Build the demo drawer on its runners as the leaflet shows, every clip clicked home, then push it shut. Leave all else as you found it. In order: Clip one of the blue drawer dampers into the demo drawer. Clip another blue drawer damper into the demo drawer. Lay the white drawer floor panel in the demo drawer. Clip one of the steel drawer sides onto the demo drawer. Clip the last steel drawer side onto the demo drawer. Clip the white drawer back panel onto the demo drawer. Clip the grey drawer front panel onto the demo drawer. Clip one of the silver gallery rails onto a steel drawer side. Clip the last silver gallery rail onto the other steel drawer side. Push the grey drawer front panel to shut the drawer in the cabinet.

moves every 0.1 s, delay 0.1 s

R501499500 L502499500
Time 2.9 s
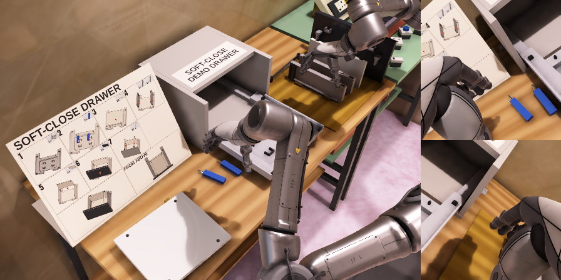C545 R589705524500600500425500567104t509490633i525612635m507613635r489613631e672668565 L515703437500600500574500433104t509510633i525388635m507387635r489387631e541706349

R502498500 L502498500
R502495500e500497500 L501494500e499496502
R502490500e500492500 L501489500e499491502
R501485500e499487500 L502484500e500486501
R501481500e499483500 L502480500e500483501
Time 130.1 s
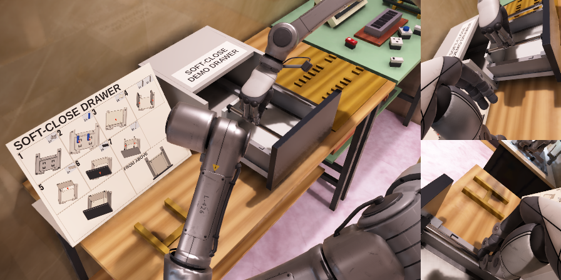C545 R533700468498600501433499426000t517544634i525553635m506551632r489545563e620610512 L500677411500600501487501401046t513480634i525418636m506418635r489418631e492684321

hold
Rt501508498i499497499m500500501r500500501
Rt501506498i499498499r500500502 L502498499
Rt500505498m500501501r500500502
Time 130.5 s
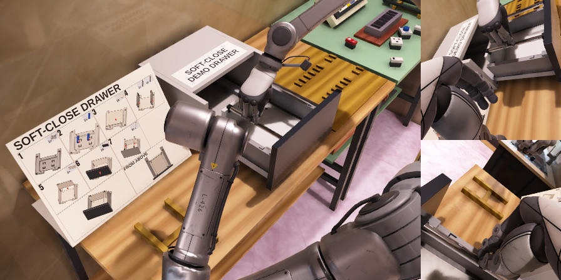C545 R532699469498600501433499426000t518545635i526554636m507552633r489545564e620609512 L500677412500600500487500401046t513480634i525418636m506418635r489418631e491684321

Rt501506498r500500502
R502500500t501507497m500499500
R502492500t500503499i499501500m500504501r500499502
R502481499t499495500i500505500m500509502r500499504
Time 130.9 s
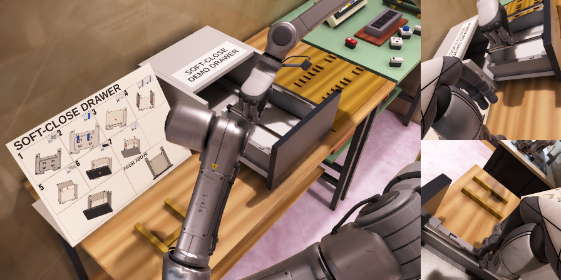C545 R533699469498600500433499426000t518545634i526556636m507553634r489544567e621608512 L500678411500600500487500401046t513480634i525418636m506418635r489418631e491684320

R505468497501497500500t498491500i500509500m500512501r500499504
R512463494502492499500t498491500i501511501m500510501r500500503
R523467489504484498500i500506500m500505500
R534477484507477497500
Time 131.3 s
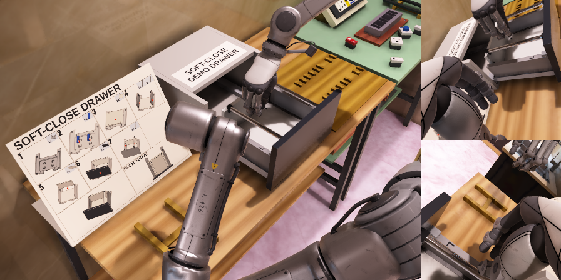C545 R535687468499600502438501421012t516537634i526566636m507565635r489543571e623601511 L500677411500600500487500401046t513480634i525418636m506418635r489418631e491684320

R543490481509470496500
R548500479510466496500
R548505481510465496500
R545506484511464497500
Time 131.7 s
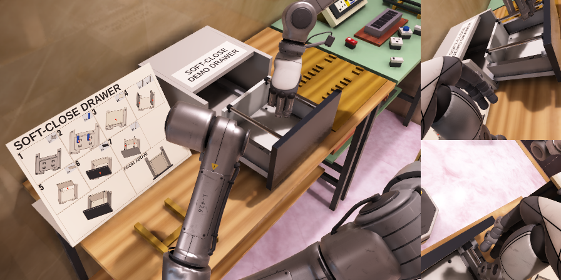C545 R553683461499599515476514404014t516536634i526566636m507566635r489544571e626594510 L500677411500600500487500401046t513480634i525418636m506418635r489418631e492684320

R541507488511464499500
R537507491512464500500
R532507496511465502500
R529507500511465503500e496490495
